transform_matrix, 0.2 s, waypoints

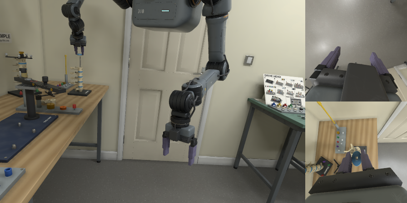R 35 -628 1123, -38 -42 -82, -75 67 0, 30. L 272 301 841, 0 11 -99, -5 -99 -11, 94. Base. Camera 821 511 1213, -81 -51 -29, -56 82 11
right matrix: -0.547 -0.746 -0.380 0.035 -0.614 0.666 -0.424 -0.628 0.569 0.001 -0.822 1.123; gripper: 0.030
left matrix: 0.999 -0.051 0.003 0.272 -0.051 -0.993 0.106 0.301 -0.002 -0.106 -0.994 0.841; gripper: 0.094
base: 0.000 0.000 0.000

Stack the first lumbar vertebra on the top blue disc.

right matrix: -0.547 -0.746 -0.380 0.020 -0.614 0.666 -0.424 -0.646 0.569 0.001 -0.822 1.122; gripper: 0.000
